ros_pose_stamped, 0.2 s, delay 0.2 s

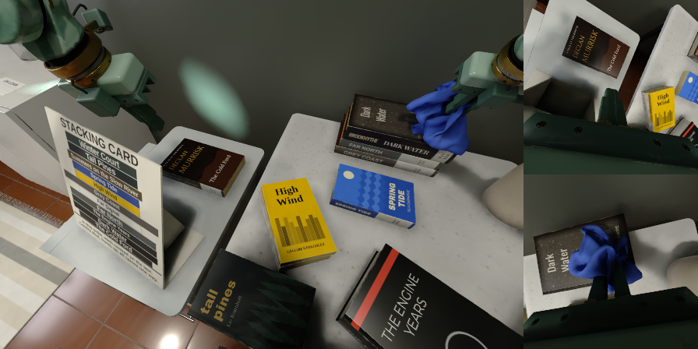R 665 -335 927, 45 -9 -89, -22 -98 -1, 11. L 506 249 944, 29 -20 -93, -4 -98 20, 0. Base. Head 9 52. Camera 223 11 1191, 61 9 -78, 15 -99 0
right_pose: {position: {x: 0.6645, y: -0.3350, z: 0.9274}, orientation: {x: 0.966, y: -0.106, z: 0.234, w: 0.023}}
right_gripper: {position: 0.0109}
left_pose: {position: {x: 0.5056, y: 0.2491, z: 0.9444}, orientation: {x: 0.983, y: -0.007, z: 0.151, w: 0.103}}
left_gripper: {position: 0.0000}
base: {forward: 0.0000, left: 0.0000, turn_left: 0.000}
head: {pan: 0.150, tilt: 0.900}

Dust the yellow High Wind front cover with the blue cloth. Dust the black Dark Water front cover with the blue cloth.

right_pose: {position: {x: 0.6810, y: -0.3654, z: 0.8960}, orientation: {x: 0.960, y: -0.103, z: 0.258, w: 0.027}}
right_gripper: {position: 0.0062}
left_pose: {position: {x: 0.5055, y: 0.2493, z: 0.9442}, orientation: {x: 0.983, y: -0.007, z: 0.151, w: 0.102}}
